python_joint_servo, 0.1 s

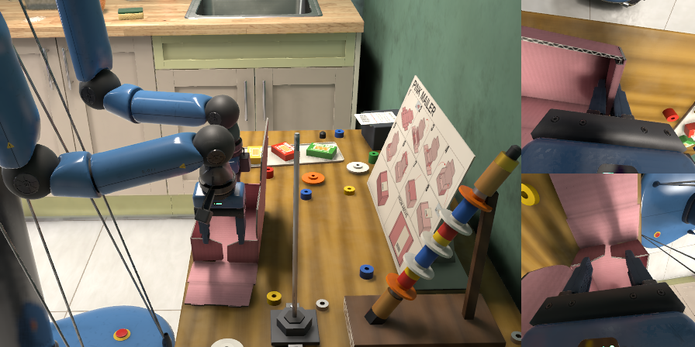R joints -12 1 100 10 -98 -77, 433 -100 73, 1 18 -98, -100 -1 -1, 61. L joints -18 -1 96 -3 -90 19, 429 112 34, 9 3 -100, -1 100 3, 14. Torso joints 687. Base. Camera 601 -1088 753, -8 88 -48, 100 8 -2
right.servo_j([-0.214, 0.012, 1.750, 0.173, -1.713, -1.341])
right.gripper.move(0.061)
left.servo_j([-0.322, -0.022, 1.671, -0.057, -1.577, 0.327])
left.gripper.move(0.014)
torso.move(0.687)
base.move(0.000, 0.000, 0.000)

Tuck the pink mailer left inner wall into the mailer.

right.servo_j([-0.218, 0.015, 1.728, 0.172, -1.701, -1.341])
left.servo_j([-0.324, -0.015, 1.671, -0.064, -1.591, 0.328])
left.gripper.move(0.000)
